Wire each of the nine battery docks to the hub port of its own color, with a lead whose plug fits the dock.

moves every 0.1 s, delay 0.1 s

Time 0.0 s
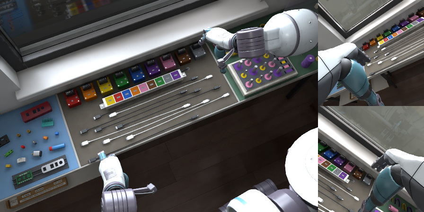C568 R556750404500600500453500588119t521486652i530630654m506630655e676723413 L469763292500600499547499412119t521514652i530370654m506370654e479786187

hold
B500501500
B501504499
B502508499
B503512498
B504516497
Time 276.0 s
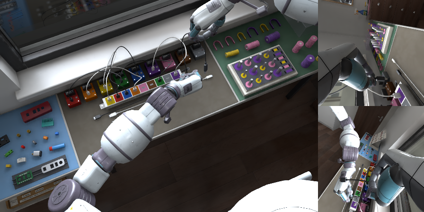C568 R541716401493600498406493468000t525549634i528565636m509556578e663659356 L533781397493566575404515478000t522453654i525433656m509446586e434757271

R504530539499507507500e497520505 L482479525502485501500t500490497i501509497m500499497
R503531539499507507500e495521506 L480490535501489500500t500489497i501510497m500499497
R502529539499507507500e494521505 L479499543502493500500t500488497m500499497
R503529538499507507500e493522506 L480510542i502510497m500500497
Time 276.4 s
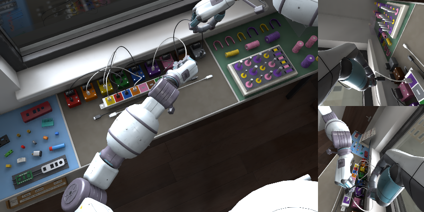C568 R542728418483598497404482478000t525549634i528565636m509556578e662667358 L525774409479564574409515461000t522454654i525435655m509445582e442763273

R504529536500506507500e492522506 L483520536
R504527534500506506500 L487528529
R502523532500506506500e490526505 L491533520
R502524531499506506500e490533504 L495536511
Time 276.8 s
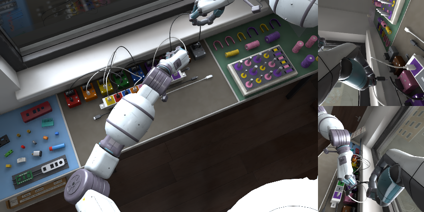C568 R543740433473596497405473487000t525549634i528565636m509556578e658677361 L518784424477563574410515459000t522453654i525434655m509445580e444759280

R502522526499505505500e491533503 L497534505
R502517520500504503500e493525502 L499527503
R502508512501503502500e497512500 L499515502
hold
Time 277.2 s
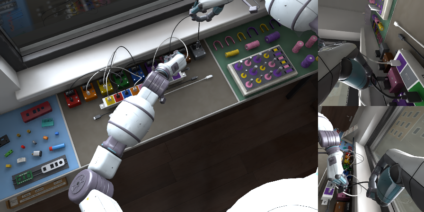C568 R543748444467594497406467494000t525549634i528565636m509556578e653689363 L517796426477563574410515459000t522453654i525434655m509445580e447762279

Lm500499499
hold
hold
hold
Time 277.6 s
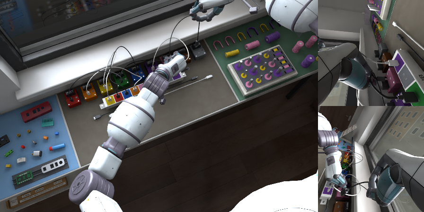C568 R543749444466594498406466494000t525549634i528565636m509556578e653690363 L517797426477563574410515459000t522453654i525434655m509444579e448762279

hold
L500500501
hold
hold
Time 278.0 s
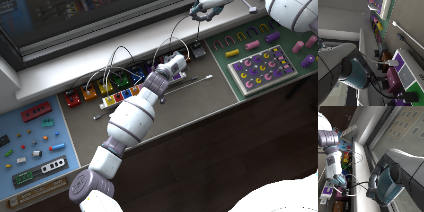C568 R543749444466594498406466494000t525549634i528565636m509556578e653690363 L517797426477563574410515459000t522453654i525434655m509444579e448762279

hold
L500501500500500499500
R500501500 L500501499500500498500
L499502499500500498500
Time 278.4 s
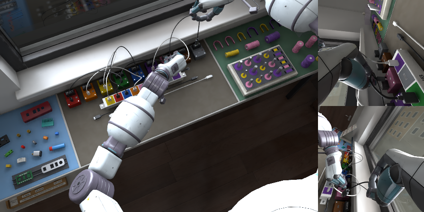C568 R543749444466594498406466494000t525549634i528565636m509556578e653690363 L517797426478563574410516459000t522453654i525434655m509444579e448762279

R499501500 L499502499500500497500
R499501500 L499502500501500497500
R500502500 L500502500501500498500
R500502500 L500503500500500499500
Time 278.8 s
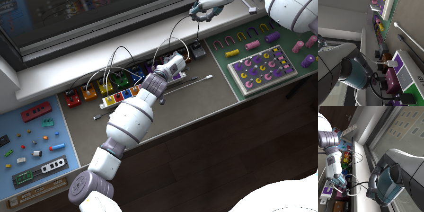C568 R543749444466594498406466494000t525549634i528565636m509556578e653690363 L517798426480564575411520460000t522453654i525434655m509444579e447762279

R500502500 L500504500
R500504500 L499506499
R500504500 L499507499
R500503500 L498507500
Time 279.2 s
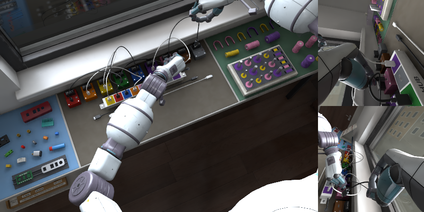C568 R543750444466594498406466494000t525549634i528565636m509556578e653691363 L517800426481564574411520459000t522453654i525434656m509444579e448762278

R500502500 L498509500
L498510499
R500501501 L498511499
L497513499
